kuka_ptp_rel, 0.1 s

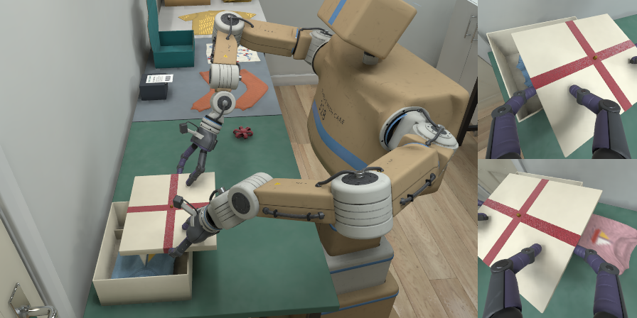R joints 106 20 -111 106 -44 -25 -111, 509 -57 946, 57 35 -74, 27 -93 -23, 52, tips 0 -34 146, 0 34 146. L joints 107 38 -119 93 -29 5 -151, 550 164 948, 43 -50 -75, -57 -79 20, 53, tips 0 28 145, 0 -42 147. Torso joints 472. Base. Camera 573 863 1694, -19 -78 -60, -97 24 -1

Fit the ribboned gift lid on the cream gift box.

R: PTP_REL {A1 -0.52, A2 -1.65, A3 0.25, A4 -1.61, A5 0.07, A6 -0.08, A7 0.15}
R: GRIP(36.4)
L: PTP_REL {A1 -0.11, A2 1.06, A3 -0.27, A4 -0.42, A5 0.18, A6 0.72, A7 -0.85}
L: GRIP(38.2)
